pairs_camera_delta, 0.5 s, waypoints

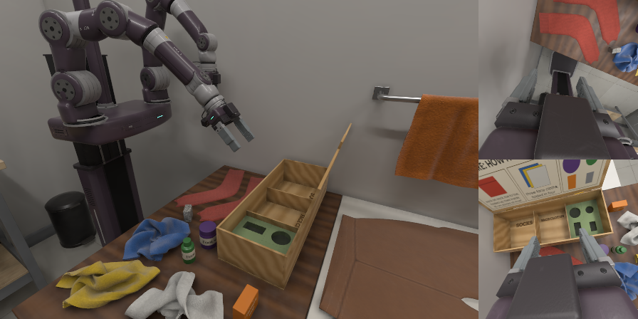R 11 -55 698, 61 79 0, -50 39 -77, 80. L -122 -237 948, 0 91 41, -32 39 -87, 80. Base. Camera 532, -1 -91 -41

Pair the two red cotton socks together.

R: position x=-34 y=+61 z=+36 rotation rx=+9.2 ry=+4.5 rz=+12.2 grip=-13 | L: position x=+59 y=+85 z=+22 rotation rx=+0.0 ry=+1.2 rz=+0.3 grip=-13
